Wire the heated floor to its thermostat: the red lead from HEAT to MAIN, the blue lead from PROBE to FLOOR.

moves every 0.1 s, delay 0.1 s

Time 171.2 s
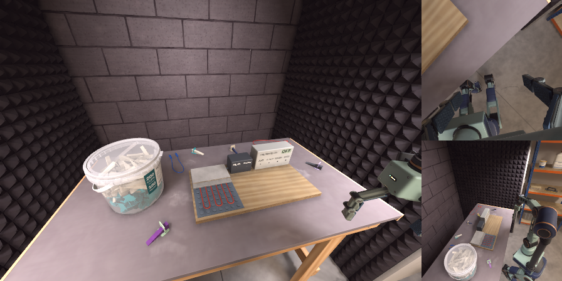C529 R611592303499600500596501473138e545505249

hold
R500498500
R500493500e500493500
R500487500e500486500
R500481500e500481500
R500477500e500480500
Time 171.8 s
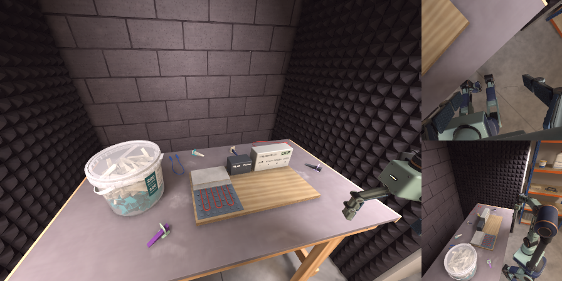C529 R611592303499600500596501473138e545506249

R500475500e500480500
R500478500e500480500
R500480500e500480500
R500481500e500480500
R500480500e500479500
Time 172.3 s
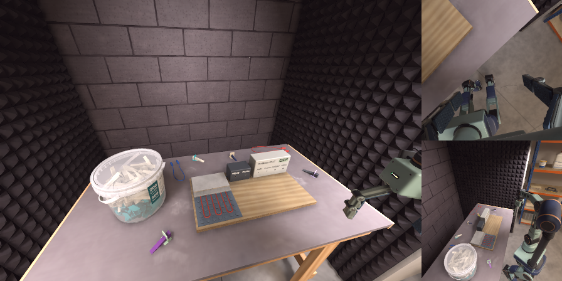C529 R611590303499600500596501473138e545506249

R500481500e500480500
R500481500e500481500
R500481500e500480500
R500480500e500479500
R500479500e500479500
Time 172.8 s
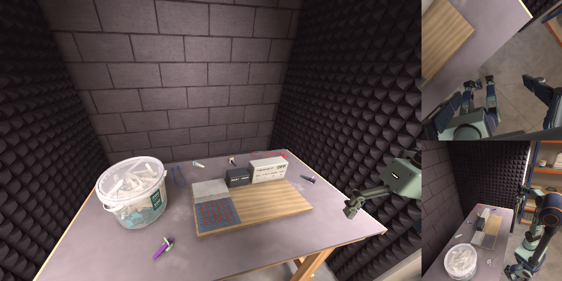C529 R611591303499600500596501473138e545506249

R500480500e500480500
R500482500e500480500
R500487500e501480501
R500493500e501488501
hold
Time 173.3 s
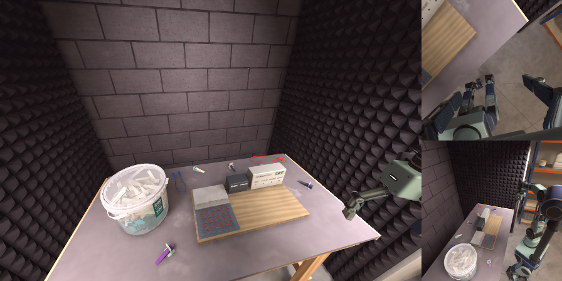C529 R611592303499600500596501473138e545506249

hold
hold
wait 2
B501499502
B504495507
B509489515
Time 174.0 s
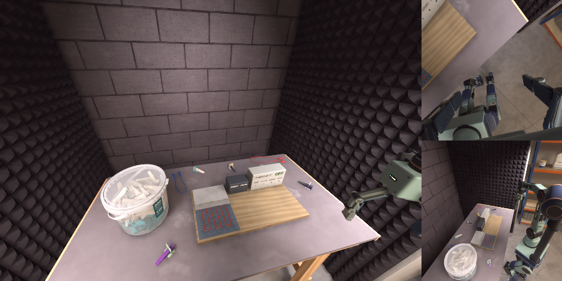C529 R611592303499600500596501473138e545505249

B514484523
B519479530
B522475536
B525472540
B528469545
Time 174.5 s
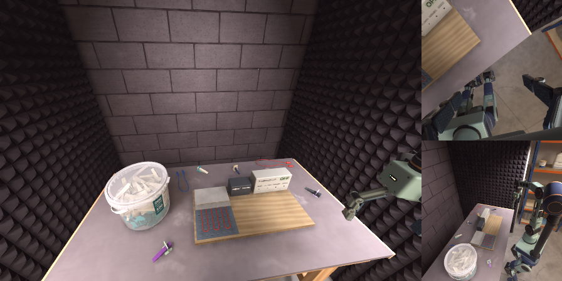C529 R611592303500600500596501473138e547505250

B530467548
B531466548
B532465550
B530467549
B528469547
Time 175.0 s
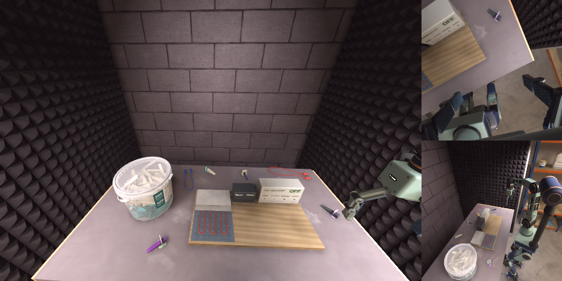C529 R611592303499600500596501473138e545505249

B526471543
B524474538
B520478531
B515482525
B511487518
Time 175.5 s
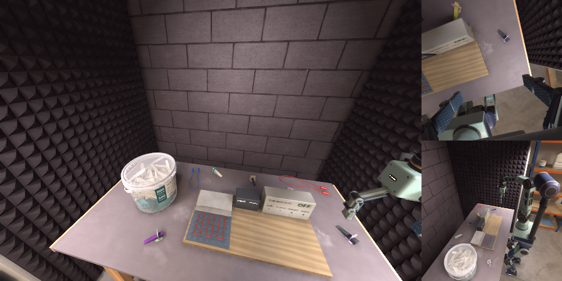C529 R611592303499600500596501473138e545505249

B506493510
hold
hold
hold
hold
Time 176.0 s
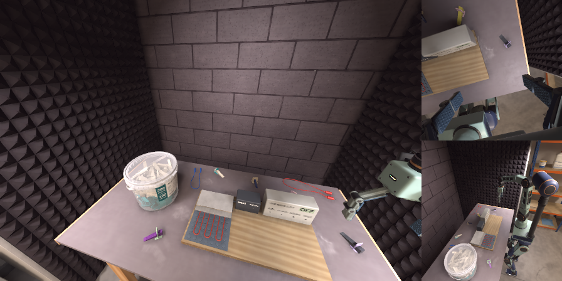C529 R611592303499600500596501473138e545505249

R506506509501505500494
R512512519502512501483
R519519530503518501500
R524523537504522501480
R526526542506525500500
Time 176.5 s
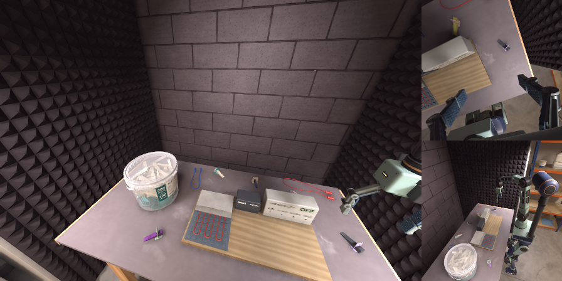C529 R615597311498600503591503458121e550506256

R528527544506526499481
R528527544506527498500
R527526544506526498482
R527526543506526497500
R528526544506526497482
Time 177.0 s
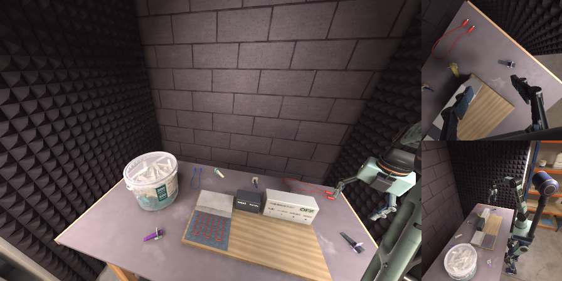C529 R630611334502599512560508420091e564514275

R527526544506526496500
R527526543505526496481
R527526544505526495500
R528527544505525495482
R527526544504525494500
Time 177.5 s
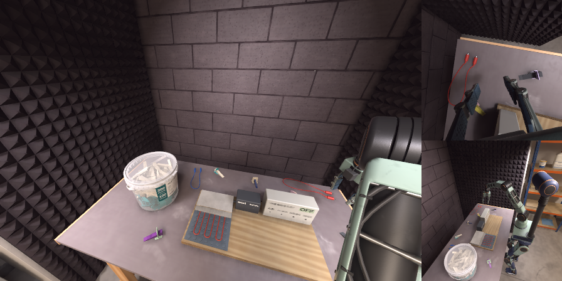C529 R646626358515598515514513402061e572528295

R527525543504526494483
R526525543504525494500
R526524541503524494488
R520520533502519495500
R513514523502513496500
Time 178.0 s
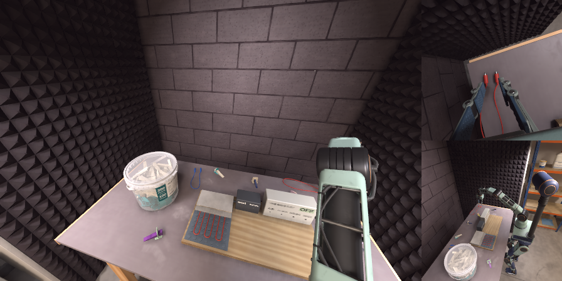C529 R661640381529595509468518407032e578556316

R508507512502507497500
hold
R500499501
hold
R500500501500500500500
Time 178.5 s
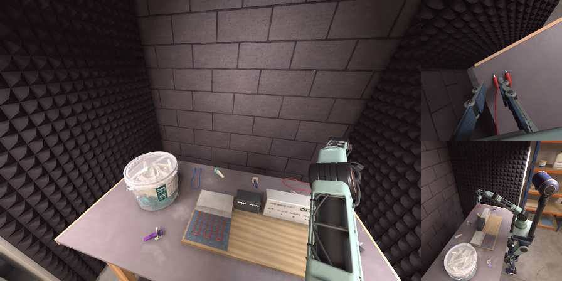C529 R665644387534594506457521412031e582568320

hold
R500505499500499500500
R499512497500498500500
R498518497500498500500
R499520498500498500500
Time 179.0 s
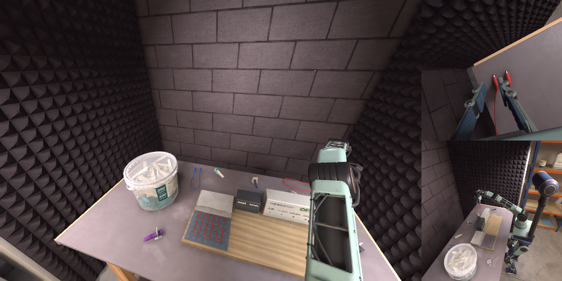C529 R665647386533594507459521411031e581568320

R499517499
R500512500
R500508501
R501508501
R501506501
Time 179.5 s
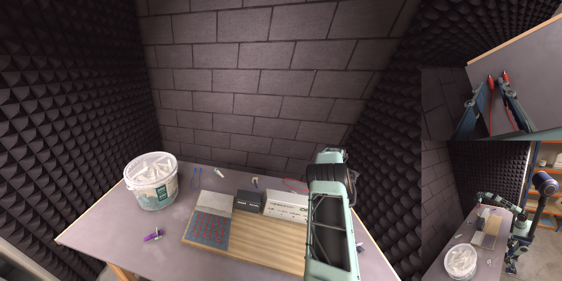C529 R665655386533594507460521411031e581570321

hold
hold
hold
R500504501500500500468
hold
hold
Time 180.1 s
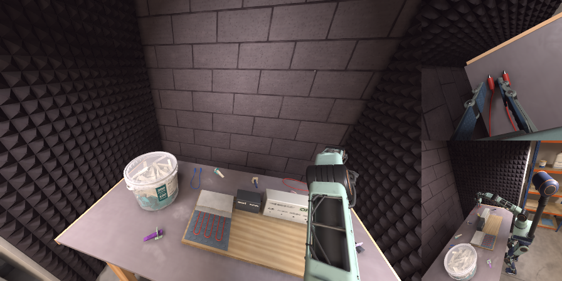C529 R665655387533594507460521411032e581571321

R501503501
hold
hold
hold
hold
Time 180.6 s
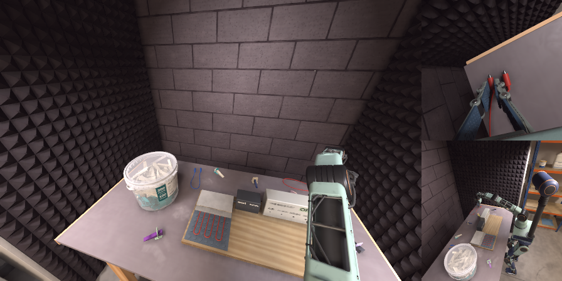C529 R665656387533594507460521411013e581571321

hold
hold
R500488500
R500474500500499500500
R500460499500498498500
R501451498500496495500
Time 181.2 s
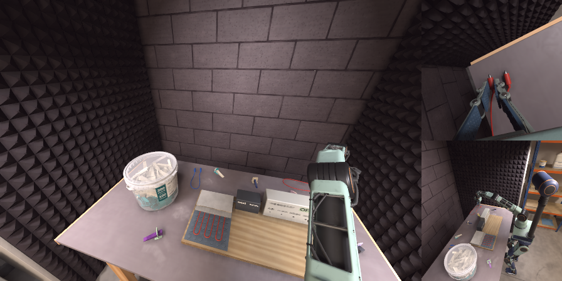C529 R665648386534594508461521410013e581568320

R501442498499494492500
R502439497499492491500
R502439498500491490500
R502440497500491490500
R502438497500491489500
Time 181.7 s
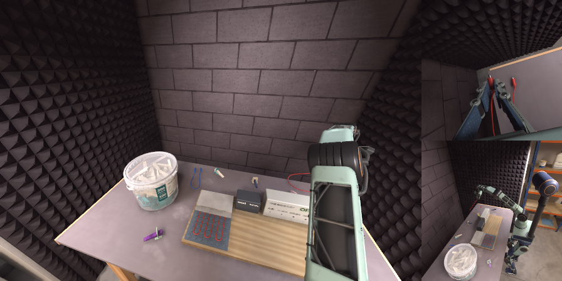C529 R666617385547587513478526406013e572550315

R502439497500491490500
R502439497500491490500
R502440497501491490500
R501440498502490490500
R501439497501490490500
